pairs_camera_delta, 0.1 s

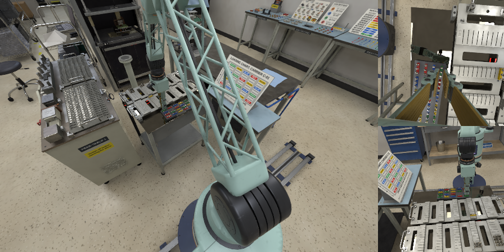R -193 -156 1069, 0 63 77, -56 -64 52, 13. Camera 795, 0 -64 -77

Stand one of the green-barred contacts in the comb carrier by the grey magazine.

position x=+0 y=+10 z=+12 rotation rx=-0.1 ry=+0.0 rz=+0.0
